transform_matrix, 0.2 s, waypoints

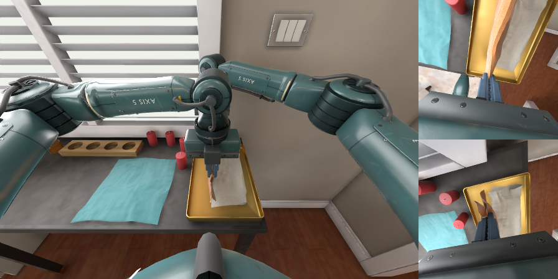R 538 -9 147, 0 0 -100, 0 -100 0, 2. L 348 -8 147, 1 -1 -100, -1 -100 1, 2. Base. Head 0 38. Camera 116 0 435, 79 0 -62, 0 -100 0
right matrix: 1.000 -0.003 0.004 0.538 -0.003 -1.000 0.000 -0.009 0.004 0.000 -1.000 0.147; gripper: 0.002
left matrix: 1.000 -0.006 0.008 0.348 -0.006 -1.000 -0.011 -0.008 0.008 0.011 -1.000 0.147; gripper: 0.002
base: 0.000 0.000 0.000
head: 0.000 0.664

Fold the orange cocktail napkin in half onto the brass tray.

right matrix: 1.000 0.000 0.000 0.538 0.000 -1.000 0.000 -0.063 0.000 0.000 -1.000 0.162; gripper: 0.000
left matrix: 1.000 0.000 0.000 0.348 0.000 -1.000 0.000 -0.062 0.000 0.000 -1.000 0.163; gripper: 0.000
head: -0.003 0.665
